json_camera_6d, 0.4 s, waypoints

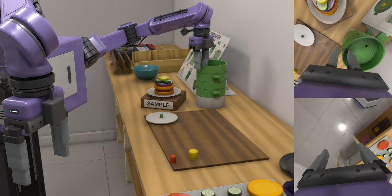R -176 108 639, 3 95 31, 40 -29 87, 94. L 223 -134 1559, 3 95 31, 82 -20 54, 29. Base. Camera 543, -3 -95 -31
{"right": {"position": [-0.176, 0.108, 0.639], "rotation": [-0.916, -0.097, 0.389, 0.399, -0.294, 0.868], "gripper": 0.094}, "left": {"position": [0.223, -0.134, 1.559], "rotation": [-0.573, -0.235, 0.785, 0.819, -0.203, 0.537], "gripper": 0.029}, "base": [0.000, 0.000, 0.000]}

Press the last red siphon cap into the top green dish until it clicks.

{"right": {"position": [-0.176, 0.108, 0.639], "rotation": [-0.916, -0.097, 0.389, 0.399, -0.294, 0.868], "gripper": 0.094}, "left": {"position": [0.209, -0.147, 1.509], "rotation": [-0.563, -0.238, 0.791, 0.826, -0.198, 0.528], "gripper": 0.029}, "base": [0.000, 0.000, 0.000]}
